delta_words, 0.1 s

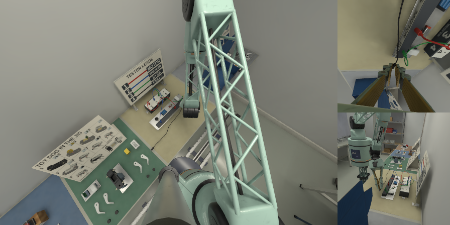R 171 844 505, 13 72 68, -83 -29 47, 12. Base. Head 42 66. Camera 940, 0 91 41, 100 0 0

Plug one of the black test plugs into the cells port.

R left 9 up 12 near 3 cw 3 tipleft 10 close 12 B500500500 E499499
